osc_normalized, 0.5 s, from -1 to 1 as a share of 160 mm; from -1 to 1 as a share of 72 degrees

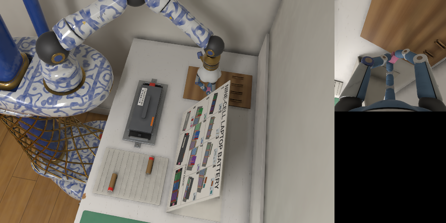R 606 122 71, 2 0 -100, 100 3 1, 15, tips 0 -6 145, 19 10 146, -17 8 146. Base. Camera 566 -728 1213, -8 53 -85, 99 17 2

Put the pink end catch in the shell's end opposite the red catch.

[-0.686, -0.486, 0.044, 0.001, -0.002, 0.476, 1.00, 0.000, 0.000, 0.000, 0.000, 0.000, 0.000, 0.000, 0.000, 0.000, 0.000, 0.000, 0.000]
